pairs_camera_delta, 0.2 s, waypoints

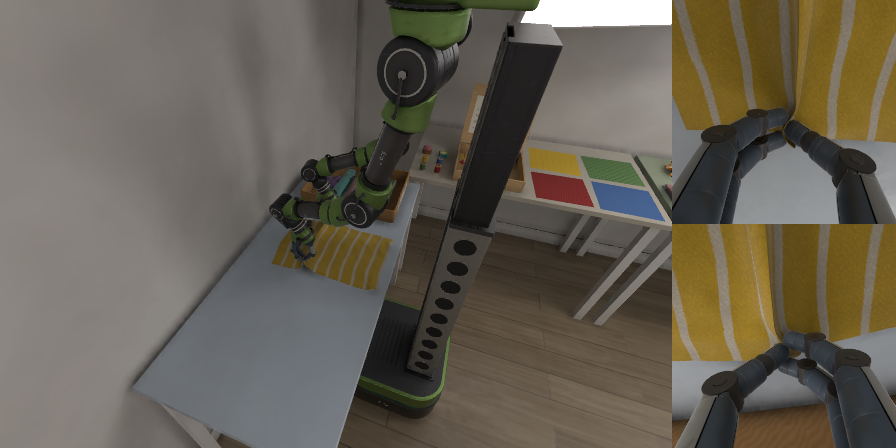R -43 -27 1415, -5 74 67, -93 -27 23, 0, tips 0 -4 145, 12 8 147, -12 0 144. L -125 127 1240, -5 74 67, 93 28 -24, 0, tips 0 9 145, 12 -5 146, -12 -3 146. Base. Camera 1760, 0 -75 -66

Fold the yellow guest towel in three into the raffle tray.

R: position x=-1 y=-55 z=-47 rotation rx=+4.9 ry=-8.2 rz=+9.5 grip=+1 thumb thumb_x=+0 thumb_y=+26 thumb_z=-16 index index_x=+0 index_y=-23 index_z=-11 middle middle_x=+0 middle_y=-13 middle_z=-7 | L: position x=-4 y=-55 z=-46 rotation rx=+4.9 ry=-8.3 rz=+9.4 thumb thumb_x=+0 thumb_y=-25 thumb_z=-14 index index_x=+0 index_y=+20 index_z=-11 middle middle_x=+0 middle_y=+18 middle_z=-10 | base forward=+0 left=-1 turn_left=+0.0
